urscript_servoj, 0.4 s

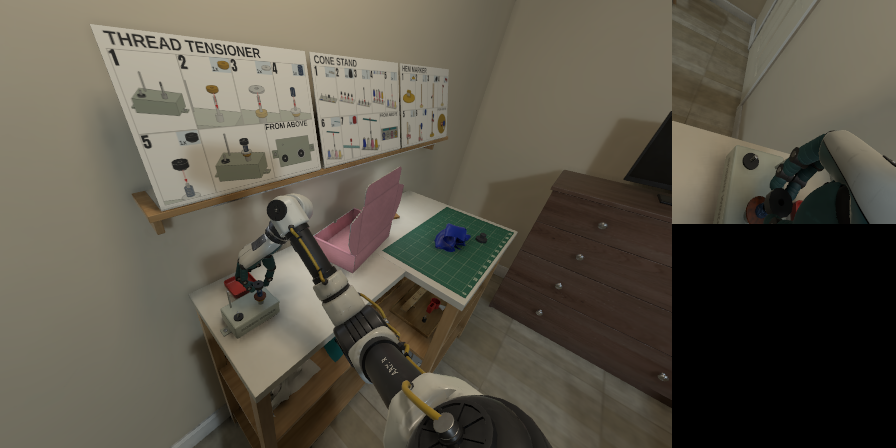R joints 44 31 91 66 -108 -46, 541 -316 115, 0 0 -100, 43 90 0, 19, tips 15 29 124, 24 64 126, 6 63 125, -10 43 56, -22 42 51. Torso joints 279. Base. Head -48 28. Camera 98 -72 601, 54 -66 -52, -74 -66 7
servoj([0.7653, 0.5383, 1.5955, 1.1462, -1.8790, -0.8057])
rq_move(204)
set_thumb([0.015, 0.029, 0.124])
set_index([0.024, 0.064, 0.126])
set_middle([0.006, 0.063, 0.125])
set_ring([-0.010, 0.043, 0.056])
set_little([-0.022, 0.042, 0.051])
set_torso([0.279])
set_base([0.000, 0.000, 0.0000])
set_head([-0.8444, 0.4870])

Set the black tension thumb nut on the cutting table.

servoj([0.7844, 0.5465, 1.6041, 1.1537, -1.8915, -0.7739])
rq_move(243)
set_thumb([0.015, 0.037, 0.122])
set_index([0.024, 0.058, 0.124])
set_middle([0.006, 0.059, 0.124])
set_ring([-0.010, 0.042, 0.056])
set_base([0.000, 0.000, -0.0001])
set_head([-0.8416, 0.4865])
